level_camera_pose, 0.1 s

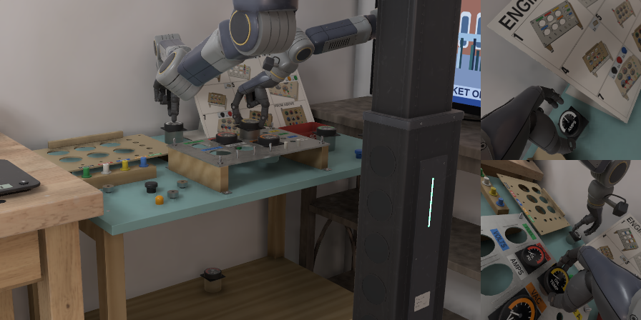R 30 388 1741, -3 100 1, -88 -3 48, 50, tips 15 15 124, 24 79 125, 6 79 125, -10 43 56, -22 42 51. L -189 411 1914, 0 100 0, 12 0 -99, 70, tips 15 -5 124, 24 -89 125, 6 -89 125, -10 -41 66, -21 -39 59. Base. Camera 500, 0 27 96, 100 -1 0
R507597685497600501412497548050t500500500i500500500m500500500r500500500l500500500 L453603729500600500512500401070t500500500i500500500m500500500r500500500l500500500 B500500500

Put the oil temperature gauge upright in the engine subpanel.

R507598686498600499412499548035t501514498i499494499m500491498l501499500 L453603728500600500512500401070
